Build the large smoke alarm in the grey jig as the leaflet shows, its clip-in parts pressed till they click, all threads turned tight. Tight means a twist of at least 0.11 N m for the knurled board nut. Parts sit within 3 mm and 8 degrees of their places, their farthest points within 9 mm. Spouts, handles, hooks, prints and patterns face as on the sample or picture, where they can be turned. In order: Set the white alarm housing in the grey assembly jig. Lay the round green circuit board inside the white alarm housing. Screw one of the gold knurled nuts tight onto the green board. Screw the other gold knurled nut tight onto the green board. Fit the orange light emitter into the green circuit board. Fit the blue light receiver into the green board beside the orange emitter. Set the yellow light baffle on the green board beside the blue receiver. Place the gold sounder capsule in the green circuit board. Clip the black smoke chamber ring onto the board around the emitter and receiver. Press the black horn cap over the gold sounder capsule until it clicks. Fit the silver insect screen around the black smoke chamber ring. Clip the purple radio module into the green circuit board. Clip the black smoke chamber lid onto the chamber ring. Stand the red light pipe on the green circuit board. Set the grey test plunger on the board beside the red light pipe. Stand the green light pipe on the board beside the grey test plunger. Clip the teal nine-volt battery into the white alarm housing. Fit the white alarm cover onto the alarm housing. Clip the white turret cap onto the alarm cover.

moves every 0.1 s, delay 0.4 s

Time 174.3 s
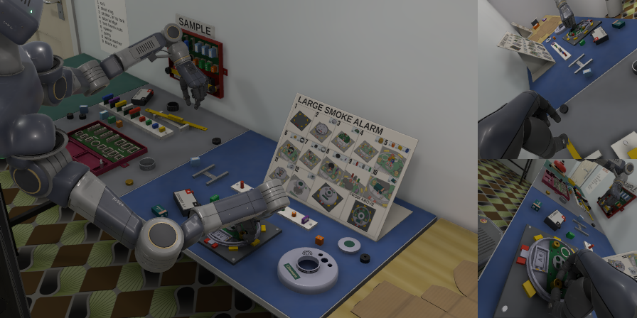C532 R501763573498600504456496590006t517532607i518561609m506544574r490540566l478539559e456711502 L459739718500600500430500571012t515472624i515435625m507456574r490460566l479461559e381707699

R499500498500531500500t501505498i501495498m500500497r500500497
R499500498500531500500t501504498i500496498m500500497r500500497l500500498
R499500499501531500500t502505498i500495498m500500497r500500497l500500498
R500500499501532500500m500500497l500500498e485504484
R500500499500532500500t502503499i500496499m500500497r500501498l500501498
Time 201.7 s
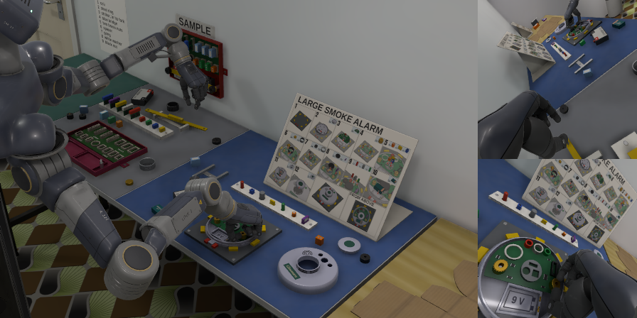C532 R501763572504600502585495553004t518532605i518559608m506544573r490540565l479539558e445712484 L459739718500600500430500571012t515472624i515435625m507456574r490460566l479461559e381707699

R499502501500519500500m500500497r500500497l500500498
R499502501500519500500
R499502501500519500500m500500497r500501498l500501498e507508517
R499502501500519500500
R499502501500519500500
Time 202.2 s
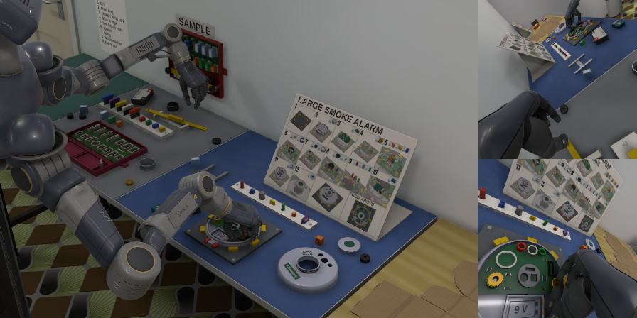C532 R501763571504600501595495532003t518534606i518560608m506543568r490540561l479539555e445716488 L458739718500600500430500571012t515472624i515435625m507456574r490460566l479461559e381707699

R500502501500520500500m500501498r500501499l500501499
R500502500500520500500
R500502500500518499500e507502519
R500502500499512499500i505476482m500501499r499501499l500501499
hold
